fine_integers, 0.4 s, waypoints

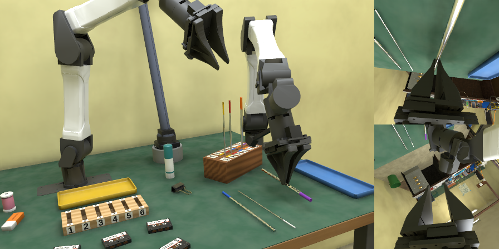R 313 41 1099, 68 37 -63, -15 91 38, 29. L 397 156 816, 43 -5 -90, 9 100 -1, 7. Camera 987 -324 1137, -90 37 -23, 39 92 -6
31298,4073,109937,104,23132,5355,2881,39676,15623,81574,1235,26915,-429,678

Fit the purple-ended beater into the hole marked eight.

31279,4055,109932,105,23118,5351,2841,39708,12102,88884,3320,23010,-3668,0
